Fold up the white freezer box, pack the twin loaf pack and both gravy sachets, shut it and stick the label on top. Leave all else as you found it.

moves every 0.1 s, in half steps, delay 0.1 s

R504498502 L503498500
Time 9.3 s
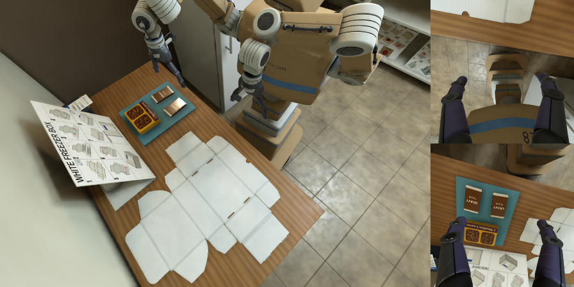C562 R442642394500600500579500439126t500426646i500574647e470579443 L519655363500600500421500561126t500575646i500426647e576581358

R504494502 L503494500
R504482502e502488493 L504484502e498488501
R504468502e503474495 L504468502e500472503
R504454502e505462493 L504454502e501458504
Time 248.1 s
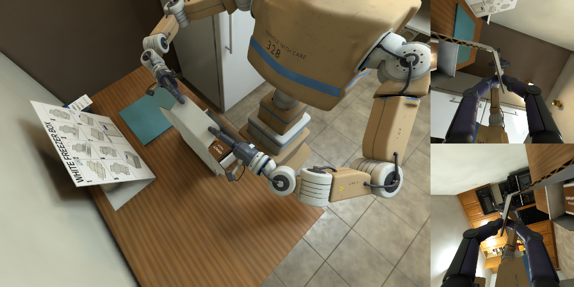C562 R463627350554500416525595516000t500497645i500509645e450621463 L488627321424499565482405477000t500504645i500492646e596637287

R506530508466500538500 L509528505466500538500
R504530505466500538500 L507530502468500537500
R501530502466502538500 L504530502469500538500
R497534500468502537500 L500532497469500538500
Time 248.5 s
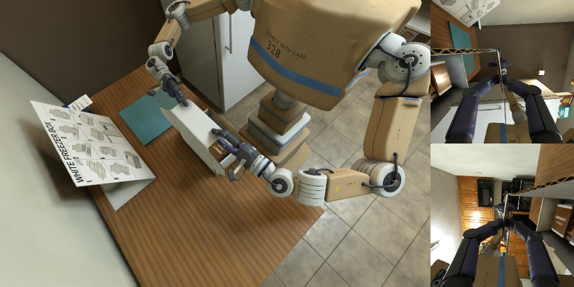C562 R464632351555494417499600492000t500497645i500509645e451624464 L489633322425494566508400500000t500504645i500492646e599639288

R493536495470500535500 L498536494468500537500
R492534494474500532500 L494532492473500530500
R493526495481500524500 L495524494481500521500
R500510500495500507500 L502508499497500505500
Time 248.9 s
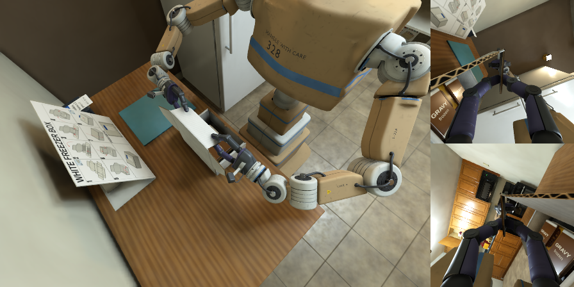C562 R462639350557490418477593472000t500496645i500509645e452627460 L488639321427490567530407520000t500504645i500492646e597640288

R504494505508500491500 L508494504508500491500
R506488508514500483500 L511486507513500484500
R506488508514500486500t500523486i500467479 L509486505513500484500t500476485i500535477
R504492505t500508496i500487495 L507490502510500490500t500491496i500513494
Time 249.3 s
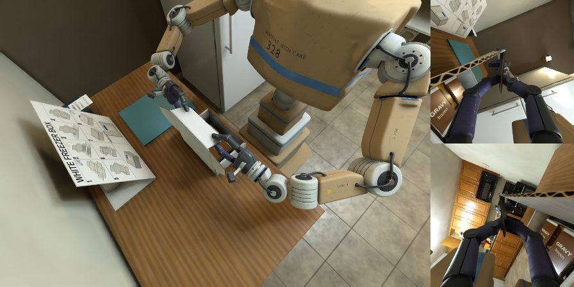C562 R463638350557490418482595476000t500496645i500509645e452627460 L489638321426491567526405516000t500504645i500492646e598640288

R501496502505500496500t500499500i500501500 Lt500501500i500499500
Rt500497500i500503500 Lt500503500i500497500
Rt500496500i500505500 Lt500505500i500496500
Rt500482500i500517501 Lt500519500i500484500
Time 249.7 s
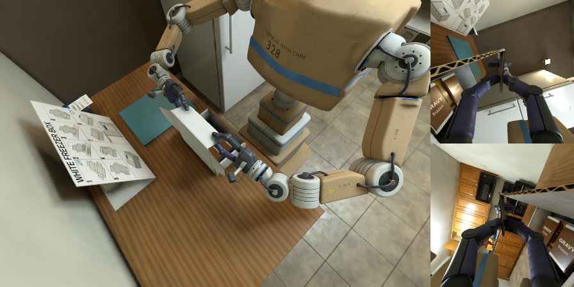C562 R463638350556492418484596479002t500492646i500511645e452626461 L489638321426491566523404513002t500508646i500489646e598640288

Rt500480499i500512501 Lt500521499i500487500
Rt500481499 Lt500519498
Rt500489499 Lt500505499i500497500
Lt500497501
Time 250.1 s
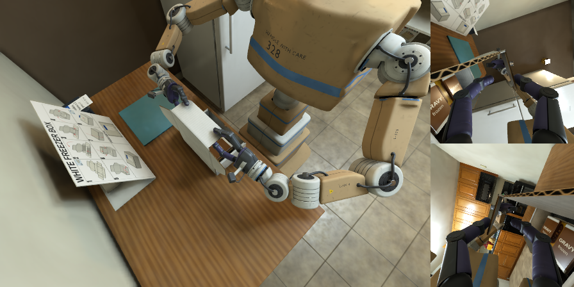C562 R463638350556492418484597479037t500470645i500523646e452626461 L489638321426491567523404513037t500530645i500476646e599640288

Rt500501500 Lt500494501
Rt500506501 Lt500494501
Rt500508501 Lt500494500
hold
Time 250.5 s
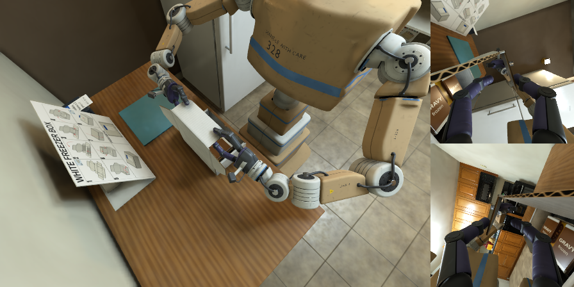C562 R463638350556492418484597479036t500471646i500524646e452626461 L489637321426491567523404513034t500527647i500476646e599640288

Lt500495499
Rt500502500
Rt500502500
hold
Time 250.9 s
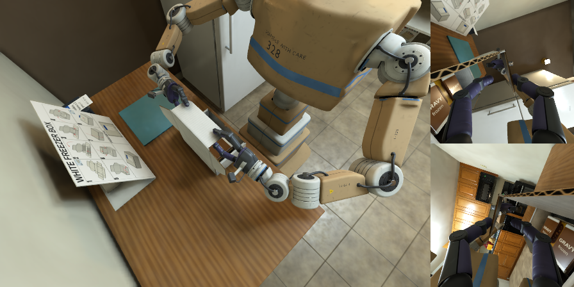C562 R463638350556492418484597479032t500475646i500524646e452626461 L489638321426491567523404513031t500524646i500476646e599640288

Lt500498499
hold
Lt500499499
Lt500499500
hold
Lt500499500
Lt500499500
R501498502 Lt500500499
L502498499t500500499
R500496500 Lt500501500
hold
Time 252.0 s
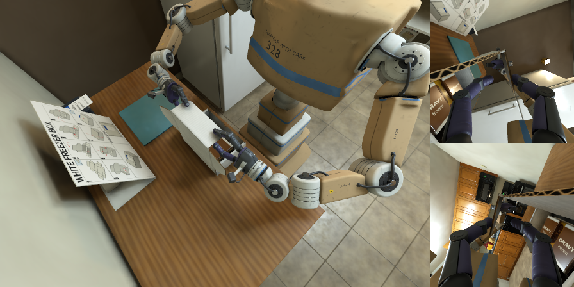C562 R463638350556492418484596479031t500475646i500524646e452626461 L489638321426491566523404513032t500524646i500476646e598640288

hold
Lt500499500
R496498508 L507498496
R488498520 L519498485
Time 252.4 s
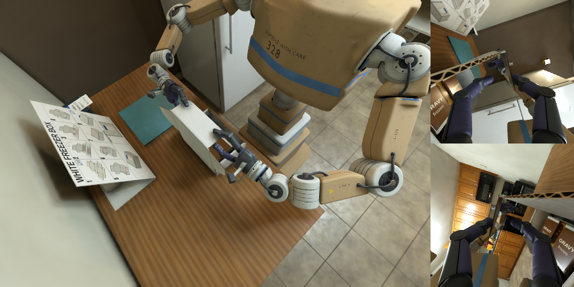C562 R463637350556492418484596479031t500475646i500524646e452626461 L489638321426491567523404513033t500525646i500476646e598640288

R472498536 L533498465502500499500t500498500
R456498554502502496500 L548498445503500497500
R447502562511504485500 L553500436511498485500
R448504556526506471500t500500499 L547504441524494470500
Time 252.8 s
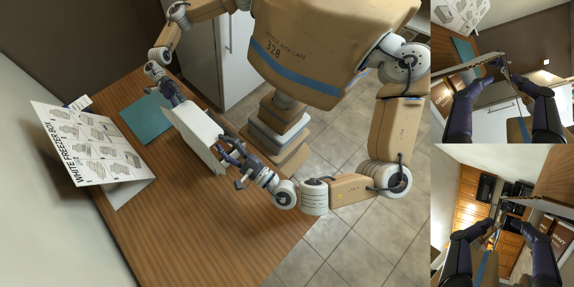C562 R457638357556492417485597480031t500476646i500524646e452625466 L494638314426491566522403512032t500524646i500476646e604639286

R452506545535508458500t500499500 L539506447535490458500t500501500
R460506536540510454500t500499500 L530508455540490454500
R463508530542510453500 L526508456542490453500
R463508530542510453500 L524508457542490453500
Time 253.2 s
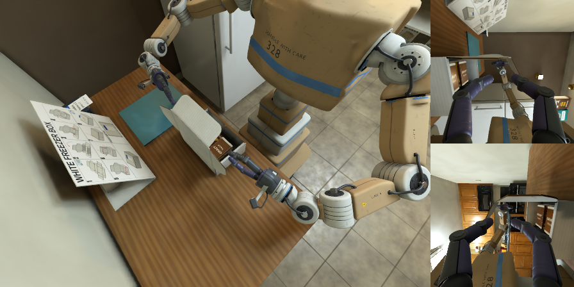C562 R446640366550497413509600502031t500475646i500524646e453623473 L502640303420497560497400491032t500524646i500476646e612637285

R465508526540510451500 L524508460540490451500
R468506524542510453500 L521506462540490451500e501490494
R473504517542510453500t500499500i500501500 L515504467542490453500t500501500i500499501e492488494
R479502509540510454500 L508504478542490453500
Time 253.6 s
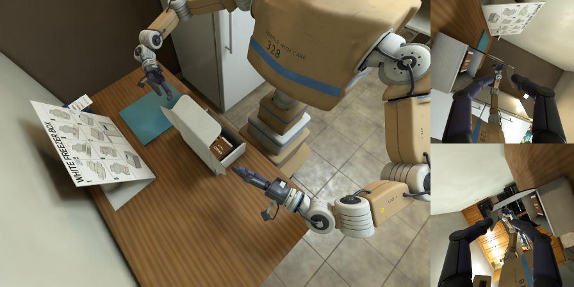C562 R438642372544507411543586528031t500475646i500524646e453620475 L507642294417508555466414461032t500525646i500476646e616635284

R486500501542510453500 L500502484540490451500i500499500
R492500496542510453500i500501500 L495500491539490453500
R492500494542510453500 L492500494540490451500
R494500492540510454500 L492502494540490451500
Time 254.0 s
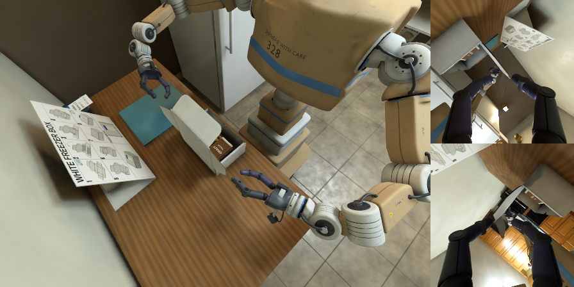C562 R434643372542519411570555545033t500474646i500525646e452616474 L507643290418519553446444437034t500526646i500475647e613632282

R494500492541510456500 L492500494539490453500
R494500492540508457500 L493500495537492457500
R495498494533508465500 L495498497532494463500
R499498496524506475500 L497498497522494474500
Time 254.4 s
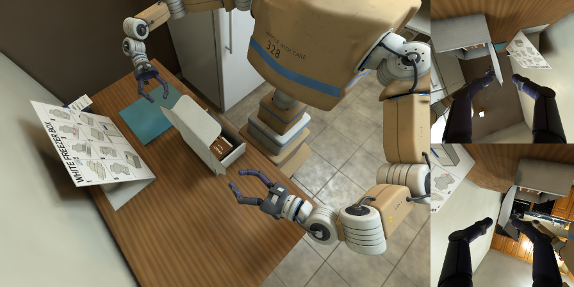C562 R432644371544530415585517550034t500474646i500525646e449612466 L505644288422530555439483422034t500526646i500475646e606627280

R502498499513502487500 L500498500510496484500
hold
R506496501502500499500
hold
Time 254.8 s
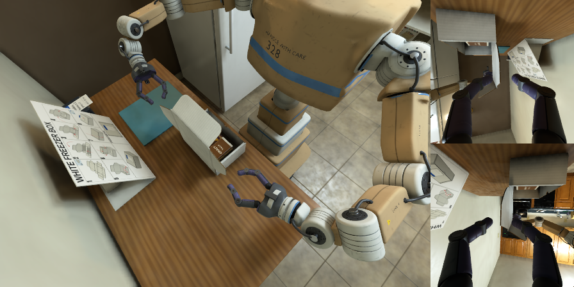C562 R432645370546534418587501549034t500474646i500525646e448609462 L504645288425534556440500420034t500526646i500475646e602624280

R504498502
R509498495 L498496510
R520500484 L489498522
R531500469 L477500535
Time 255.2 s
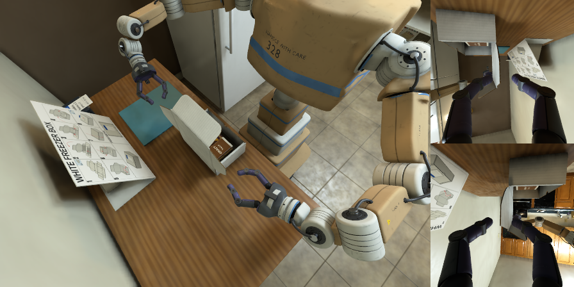C562 R432645370546534418587500549034t500474646i500525646e448609462 L504645288425534556440500420034t500526646i500475646e602624280

R540502457 L464502545
R540502454 L461502545
R532502461 L468502537
R522500474 L479500525
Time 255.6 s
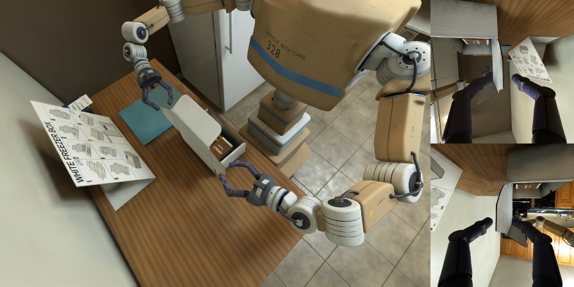C562 R439646362546535418587500549034t500474646i500525647e448613461 L497646296425535556440500420034t500526646i500475646e598628282

R511498488
L501498504
hold
Rt500505500i500495500 Lt500494500i500505500
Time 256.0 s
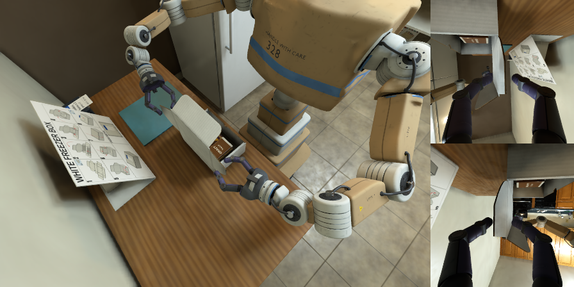C562 R441646358546534418587500549034t500474646i500525647e449615459 L494646299425535556440499420034t500526646i500475646e596629283

hold
Rt500505500i500495500 Lt500494500i500505500
Rt500505500i500495500 Lt500494500i500505500
Rt500505500i500495500 Lt500495500i500505500
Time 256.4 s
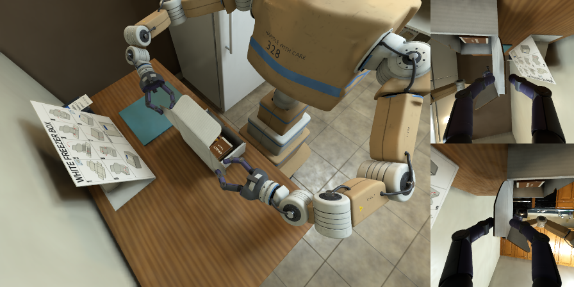C562 R441646358546534418587500549024t500480646i500520646e449615459 L494646299425534556440499420023t500519646i500480646e596629283

Rt500505500i500495500 Lt500494500i500505500
Rt500505500i500495500 Lt500494500i500505500
Rt500505500i500495500 Lt500495500i500505500
Rt500505500i500495500 Lt500494500i500505500
